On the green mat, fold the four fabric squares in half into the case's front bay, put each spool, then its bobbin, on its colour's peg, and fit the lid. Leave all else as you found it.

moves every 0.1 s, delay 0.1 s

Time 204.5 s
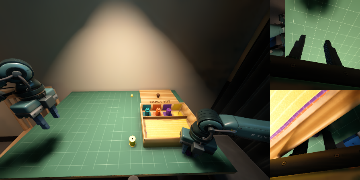C531 R561614301500600500592500461032e628550269 L416575311500600500496500600044e371531252 E499531

R500500500500500500497
hold
R500500500500500500497
hold
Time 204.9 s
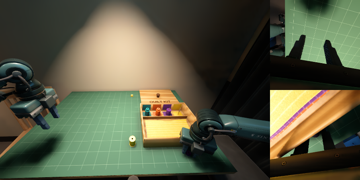C531 R561614301500600500592500461025e628550269 L416575311500600500496500600044e371531252 E499531

R500500500500500500497
hold
R500500500500500500497
hold
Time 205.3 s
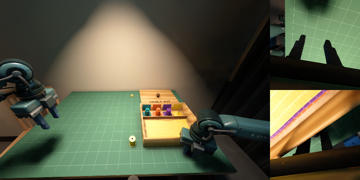C531 R561614301500600500592500461019e628550269 L416575311500600500496500600044e371531252 E499531

R500500500500500500497
hold
R500500500500500500497
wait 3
R500497500
R500493500
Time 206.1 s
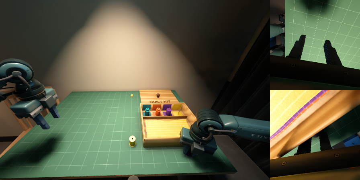C531 R561614301500600499592500461019e629550269 L416575311500600500496500600044e371531252 E499531

R500487500
R500483500
R500479500
R500476500
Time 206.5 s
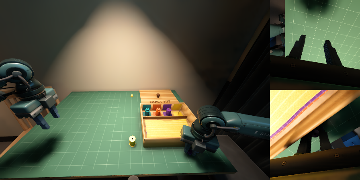C531 R561609301500600500592500461019e629548269 L416575311500600500496500600044e371531252 E499531

R500474500
R500474500e501489501
R500475500e499488500
R500478501
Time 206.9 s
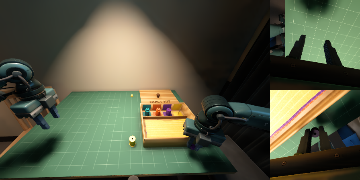C531 R561599301500600500592500461019e629545269 L416575311500600500496500600044e371531252 E499531

R500481503
R499485506
R498491512
R498496518500501500500
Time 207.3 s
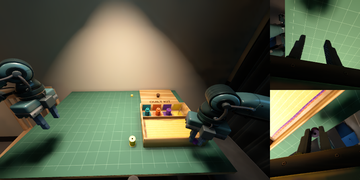C531 R561590303500600500592500461019e628541271 L416575311500600500496500600044e371531252 E499531

R498499524
R498500528500501500500
R497501533
R497501536501502500500
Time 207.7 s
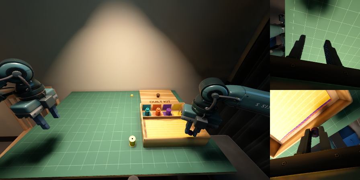C531 R560590313500600499592500460019e624542277 L416575311500600500496500600044e371531252 E499531

R497500539
R496500540500502500500
R496500541500502500500e482498522
R496501541e481495521
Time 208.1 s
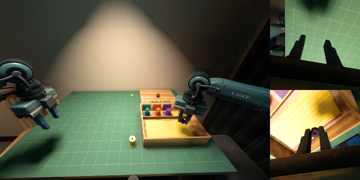C531 R558590327500600499591500458019e619542284 L416575311500600500496500600044e371531252 E499531

R497500540501502500500e481498520
R497500538e481501519
R497501535500502500500e480499518
R497501533
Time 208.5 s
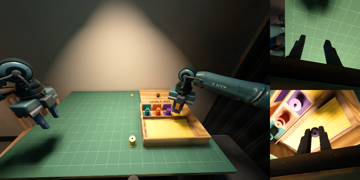C531 R556590344500600499590500456019e611541292 L416575311500600500496500600044e371531252 E499531

R497502528501501500500
R498503524501501500500
R499507517
R499508512
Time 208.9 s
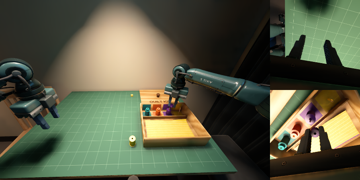C531 R555591357500600499589500454019e602541299 L416575311500600500496500600044e371531252 E499531

R500509506
R500509502
R500507500
R500505500
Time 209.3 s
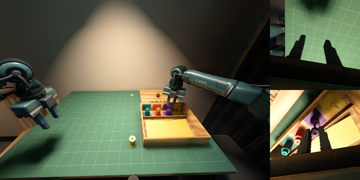C531 R555594359500600499589500454019e601543300 L416575311500600500496500600044e371531252 E499531

hold
hold
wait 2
R500501500
R500503500
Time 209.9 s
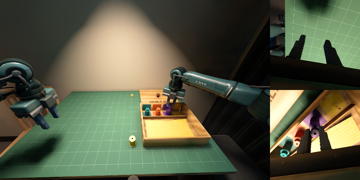C531 R555595359500600500589500454019e601543300 L416575311500600500496500600044e371531252 E499531

R499504499
R499504499
R500504500
R501505500
